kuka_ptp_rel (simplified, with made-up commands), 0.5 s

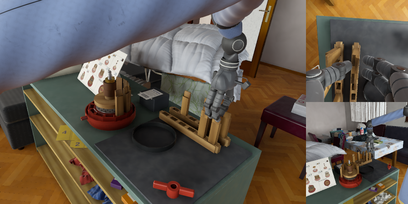R joints 117 27 -127 84 -68 26 -38, 894 -228 176, 0 0 -100, -100 -4 0, 20, tips 0 -22 176, 15 21 178, -15 21 178. Torso joints 602. Base. Camera 229 -636 600, 57 68 -47, 78 -62 6

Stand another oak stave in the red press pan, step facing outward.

PTP_REL {A1 -1.06, A2 0.14, A3 0.08, A4 0.16, A5 0.62, A6 -0.98, A7 0.46}
GRIP(0.0)
SET_thumb({thumb_x 0.0, thumb_y 8.1, thumb_z 0.2})
SET_index({index_x 0.0, index_y -8.3, index_z 0.2})
SET_middle({middle_x 0.0, middle_y -8.7, middle_z 0.1})
